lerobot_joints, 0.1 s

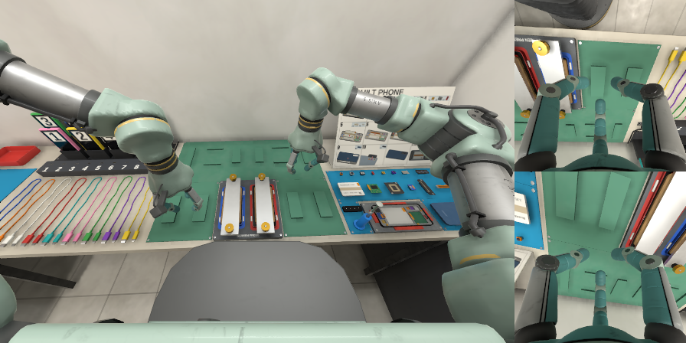R joints 91 32 -83 103 -129 120 134, 491 -134 119, 0 0 -100, 24 97 1, 38, tips 0 -27 147, 24 14 146, -23 14 147. L joints 136 34 -140 135 -91 61 -172, 352 194 118, 0 0 -100, -58 82 0, 38, tips 0 27 147, 24 -14 146, -23 -13 147. Torso joints 292. Base. Head 0 48. Camera 105 0 522, 67 0 -75, 0 -100 0
{"right_j1.pos": 90.6, "right_j2.pos": 32.1, "right_j3.pos": -82.7, "right_j4.pos": 102.6, "right_j5.pos": -128.9, "right_j6.pos": 119.7, "right_j7.pos": 133.6, "right_grip.pos": 27, "right_thumb_x.pos": 0.0, "right_thumb_y.pos": -27.3, "right_thumb_z.pos": 146.5, "right_index_x.pos": 23.7, "right_index_y.pos": 13.5, "right_index_z.pos": 146.2, "right_middle_x.pos": -23.0, "right_middle_y.pos": 13.8, "right_middle_z.pos": 146.7, "left_j1.pos": 135.6, "left_j2.pos": 34.3, "left_j3.pos": -140.2, "left_j4.pos": 135.3, "left_j5.pos": -91.0, "left_j6.pos": 61.0, "left_j7.pos": -172.1, "left_grip.pos": 27, "left_thumb_x.pos": 0.0, "left_thumb_y.pos": 26.7, "left_thumb_z.pos": 146.9, "left_index_x.pos": 23.7, "left_index_y.pos": -13.5, "left_index_z.pos": 146.4, "left_middle_x.pos": -23.2, "left_middle_y.pos": -13.2, "left_middle_z.pos": 146.7, "t1.pos": 292.2, "forward.pos": 0.0, "left.pos": 0.0, "turn_left.pos": 0.0, "pan.pos": 0.0, "tilt.pos": 48.0}

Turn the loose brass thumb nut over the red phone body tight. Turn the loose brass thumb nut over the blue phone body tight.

{"right_j1.pos": 91.5, "right_j2.pos": 38.0, "right_j3.pos": -83.1, "right_j4.pos": 105.0, "right_j5.pos": -127.9, "right_j6.pos": 119.9, "right_j7.pos": 130.1, "right_grip.pos": 27, "right_thumb_x.pos": 0.0, "right_thumb_y.pos": -27.4, "right_thumb_z.pos": 146.5, "right_index_x.pos": 23.8, "right_index_y.pos": 13.7, "right_index_z.pos": 146.1, "right_middle_x.pos": -23.2, "right_middle_y.pos": 13.8, "right_middle_z.pos": 146.6, "left_j1.pos": 135.5, "left_j2.pos": 34.3, "left_j3.pos": -140.2, "left_j4.pos": 135.3, "left_j5.pos": -91.0, "left_j6.pos": 61.0, "left_j7.pos": -172.1, "left_grip.pos": 27, "left_thumb_x.pos": 0.0, "left_thumb_y.pos": 26.7, "left_thumb_z.pos": 146.9, "left_index_x.pos": 23.9, "left_index_y.pos": -13.5, "left_index_z.pos": 146.4, "left_middle_x.pos": -23.1, "left_middle_y.pos": -13.1, "left_middle_z.pos": 146.7, "t1.pos": 292.2, "forward.pos": 0.0, "left.pos": 0.1, "turn_left.pos": 0.0, "pan.pos": 0.0, "tilt.pos": 48.0}
